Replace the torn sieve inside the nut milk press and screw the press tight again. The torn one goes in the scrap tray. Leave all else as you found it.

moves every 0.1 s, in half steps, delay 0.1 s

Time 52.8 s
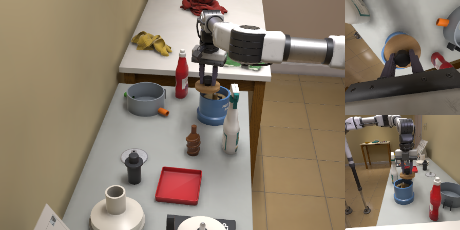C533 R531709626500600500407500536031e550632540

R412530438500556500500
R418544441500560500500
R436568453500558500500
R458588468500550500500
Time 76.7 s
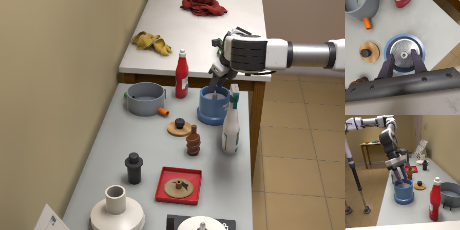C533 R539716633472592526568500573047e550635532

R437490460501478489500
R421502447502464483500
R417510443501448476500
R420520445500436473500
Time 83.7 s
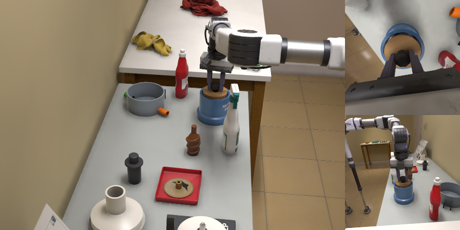C533 R540718633500600500405500530031e550637546

hold
hold
R500500500500544500500
R500500500501590498500
R500502500501610498500
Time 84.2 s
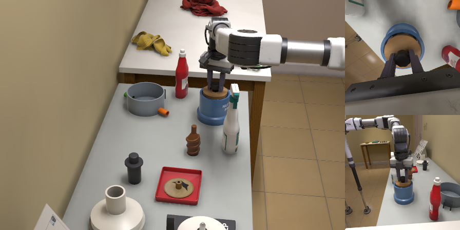C533 R540718633500600500413500550031e550637546

R500502500501612498500
R500502500501610498500
R500502500501610498500
R500502500499612497500
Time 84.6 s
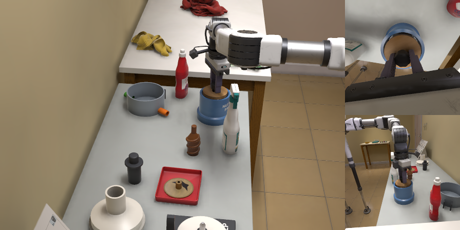C533 R540718633500600500478500598031e550638546

R500502500499612497500
R500502500501610498500
R500502500500610500500
R500502500500612500500
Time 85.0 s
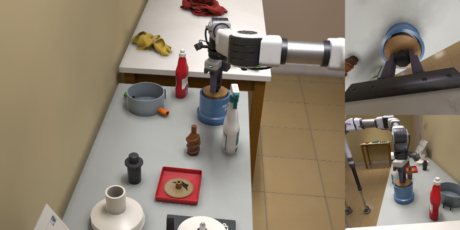C533 R540718633500600500557500582031e550638545

R500502500501612498500
R500502500499612497500
R500502500499610497500
R500502500499610497500
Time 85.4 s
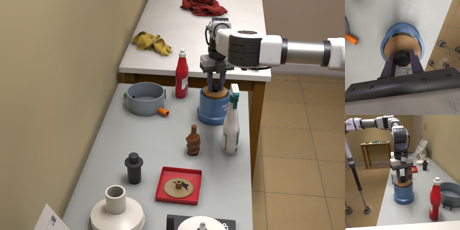C533 R540718633499600500599501513031e550638545

R500502500499612497500
R500502500499612497500
R500502500499610497500
R500502500499610497500
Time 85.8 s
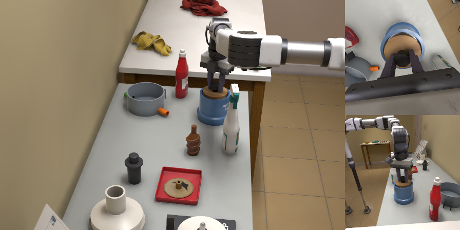C533 R540718633499600500577501436031e550638545

R500502500499612497500
R500502500497612496500
R500502500496612498500
R500502500498612499500
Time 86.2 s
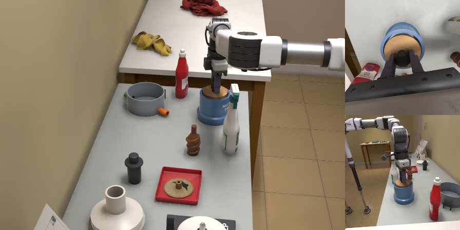C533 R540718633500600501505501400031e550638545

R500502500498610499500
R500502500498610499500
R500502500498612499500
R500502500497612501500e501508503
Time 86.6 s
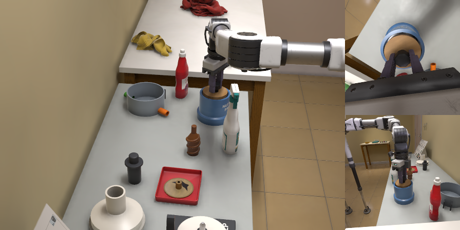C533 R540718633500600501430501428031e550639545

R500502500499604502500
R500502500500566500500
hold
hold
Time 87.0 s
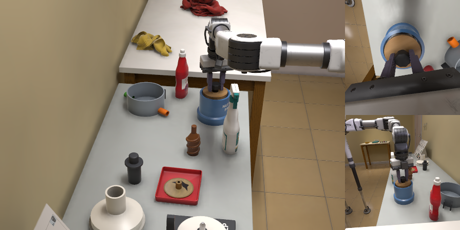C533 R540718633501600501402501481031e550640545

hold
R500504500499500502511
hold
hold
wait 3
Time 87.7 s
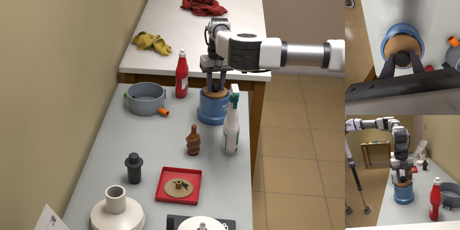C533 R540718633500600500402501481042e550640545

R500498500500474500500
R500498500500430500500
R500500500499400502500
R500500500499390502500
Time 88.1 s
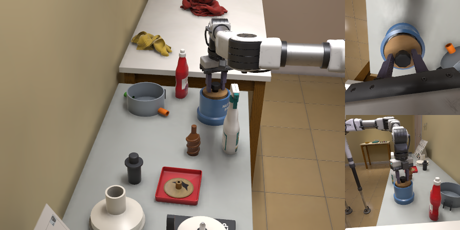C533 R541718633500600500409500458042e550640545

R500500500500388500500
R500500500502388501500
R500500500500388500500
R500498500500388500500
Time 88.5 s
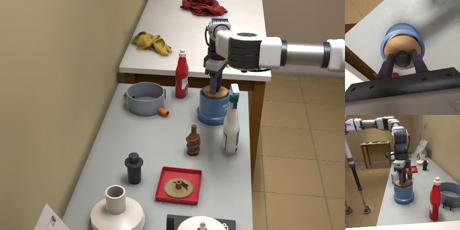C533 R541718633500600500469500405042e550639545

R500498500499388502500
R500500500499388502500
R500500500500388500500
R500500500502388501500
